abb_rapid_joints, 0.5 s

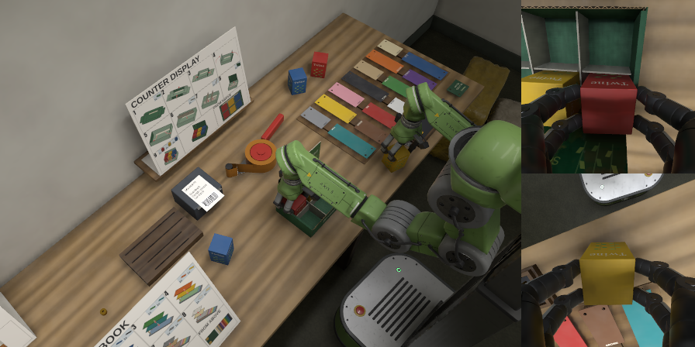R joints -10 -30 41 99 125 141 60, 359 -150 77, 0 -1 -100, 25 97 -1, 50, tips 18 -33 146, 18 33 146, -18 33 146, -18 -33 146. L joints 9 -24 68 56 49 -124 -50, 461 234 80, 1 -10 -99, -9 99 -10, 54, tips 18 35 146, 18 -35 146, -18 -35 146, -18 35 146. Torso joints 779. Base. Camera 25 765 1272, 40 -37 -84, -68 -73 -1
T_ROB_R: MoveAbsJ [-10.0,-30.3,40.9,99.0,125.0,140.9,59.6], vmax, fine, tool0;
T_ROB_R: g_MoveTo 49.8;
T_ROB_R: Set_thumb [18.4,-33.1,146.3];
T_ROB_R: Set_index [18.4,32.7,146.2];
T_ROB_R: Set_middle [-18.4,32.6,146.3];
T_ROB_R: Set_ring [-18.4,-33.3,146.1];
T_ROB_L: MoveAbsJ [9.4,-23.7,67.7,55.7,49.3,-124.0,-49.7], vmax, fine, tool0;
T_ROB_L: g_MoveTo 53.8;
T_ROB_L: Set_thumb [18.4,35.1,146.2];
T_ROB_L: Set_index [18.4,-34.7,146.3];
T_ROB_L: Set_middle [-18.4,-34.7,146.0];
T_ROB_L: Set_ring [-18.4,35.1,146.0];
Set_torso [778.6];
Set_base [0.0,0.0,0.0];

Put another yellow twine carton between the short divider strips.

T_ROB_R: MoveAbsJ [-11.3,-36.6,57.0,95.4,113.3,155.3,46.1], vmax, fine, tool0;
T_ROB_R: g_MoveTo 34.8;
T_ROB_R: Set_thumb [18.4,-20.4,143.6];
T_ROB_R: Set_index [18.4,13.2,141.2];
T_ROB_R: Set_middle [-18.4,13.7,141.8];
T_ROB_R: Set_ring [-18.4,-13.7,141.5];
T_ROB_L: MoveAbsJ [9.6,-23.7,67.5,55.7,49.3,-124.0,-50.0], vmax, fine, tool0;
T_ROB_L: g_MoveTo 57.9;
T_ROB_L: Set_thumb [18.4,36.7,146.1];
T_ROB_L: Set_index [18.4,-36.5,146.3];
T_ROB_L: Set_middle [-18.4,-36.5,146.0];
T_ROB_L: Set_ring [-18.4,36.7,146.0];
Set_base [0.0,0.1,0.0];
